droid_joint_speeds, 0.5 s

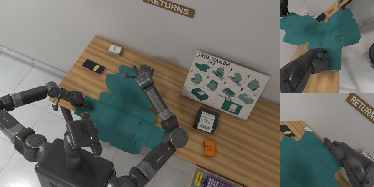R joints 98 23 -62 86 58 -82 44, 630 -48 1015, 11 12 -99, 96 23 13, 0, tips 64 96 80, 22 81 105, 4 84 111, -13 78 106, -32 69 91. L joints 73 77 -76 116 104 -44 -36, 431 247 798, 6 -10 -99, -44 89 -12, 0, tips 32 -78 95, 30 -118 118, 5 -40 64, -10 -38 59, -22 -38 54. Torso joints 185. Base. Camera -190 -329 2257, 50 17 -85, 40 -92 5

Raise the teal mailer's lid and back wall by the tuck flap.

[0.18, 0.03, 0.09, 0.51, 0.21, -0.58, 0.35, 1.00, 0.000, 0.000, 0.000, 0.002, 0.000, 0.000, 0.000, 0.000, 0.000, 0.000, 0.000, 0.000, 0.000, 0.000, 0.000, 0.00, 0.00, 0.00, 0.00, 0.00, 0.00, 0.00, 1.00, 0.000, 0.000, 0.000, -0.001, 0.006, -0.001, 0.000, 0.000, 0.000, 0.000, 0.000, 0.000, 0.000, 0.000, 0.000, 0.000, 0.000, 0.000, 0.000]
